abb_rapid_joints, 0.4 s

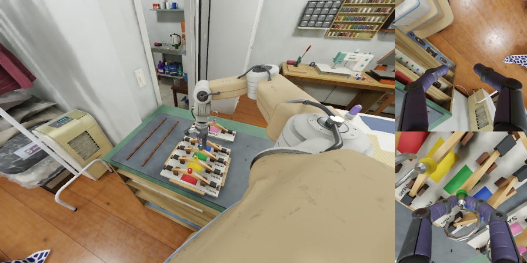R joints 88 59 -104 96 -74 -3 154, 365 -421 115, 0 0 -100, 89 -46 0, 8, tips 0 -12 145, 0 12 146. L joints 111 33 -110 109 -77 13 51, 375 249 228, -1 0 -100, 39 92 0, 41, tips 0 29 146, 0 -29 146. Torso joints 637. Base. Head -48 43. Camera 72 -63 652, 49 -55 -68, -75 -67 0
T_ROB_R: MoveAbsJ [87.9,59.3,-103.6,96.1,-74.2,-2.9,154.1], vmax, fine, tool0;
T_ROB_R: g_MoveTo 7.5;
T_ROB_R: Set_thumb [0.0,-11.7,145.1];
T_ROB_R: Set_index [0.0,12.4,145.9];
T_ROB_L: MoveAbsJ [110.8,33.4,-110.2,108.9,-76.6,13.5,50.7], vmax, fine, tool0;
T_ROB_L: g_MoveTo 41.3;
T_ROB_L: Set_thumb [0.0,29.0,145.8];
T_ROB_L: Set_index [0.0,-28.8,146.3];
Set_torso [636.9];
Set_base [0.0,0.0,0.0];
Set_head [-48.2,42.9];

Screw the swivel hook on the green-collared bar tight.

T_ROB_R: MoveAbsJ [88.0,59.3,-103.6,96.0,-74.4,-2.8,154.1], vmax, fine, tool0;
T_ROB_R: g_MoveTo 18.4;
T_ROB_R: Set_thumb [0.0,-18.1,145.6];
T_ROB_R: Set_index [0.0,17.3,146.4];
T_ROB_L: Set_index [0.0,-29.4,146.2];
